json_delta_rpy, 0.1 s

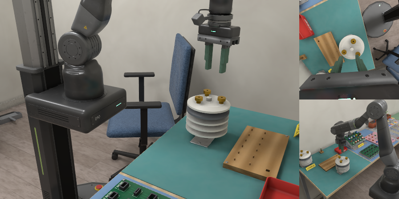R 536 46 246, 1 0 -100, -94 33 -1, 40. Base. Camera 745 -754 480, -44 81 -39, 88 47 0

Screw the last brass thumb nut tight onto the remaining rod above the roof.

{"arm": {"position": {"x": -6.9, "y": -0.3, "z": 5.3}}}
